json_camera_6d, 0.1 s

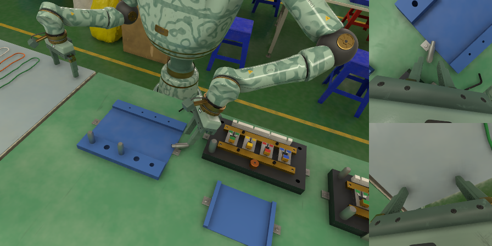R -476 -222 1007, -11 68 73, -80 -50 35, 110. L 17 40 778, -44 67 60, -23 -73 65, 32. Base. Camera 644, 11 -68 -73
{"right": {"position": [-0.476, -0.222, 1.007], "rotation": [-0.596, 0.541, -0.593, -0.796, -0.495, 0.348], "gripper": 0.110}, "left": {"position": [0.017, 0.040, 0.778], "rotation": [-0.869, -0.147, -0.473, -0.230, -0.726, 0.648], "gripper": 0.032}, "base": [0.000, 0.000, 0.000]}

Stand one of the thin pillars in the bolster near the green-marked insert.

{"right": {"position": [-0.476, -0.222, 1.007], "rotation": [-0.596, 0.541, -0.593, -0.796, -0.495, 0.348], "gripper": 0.110}, "left": {"position": [0.016, 0.044, 0.780], "rotation": [-0.869, -0.146, -0.473, -0.231, -0.726, 0.648], "gripper": 0.032}, "base": [0.000, 0.000, 0.000]}
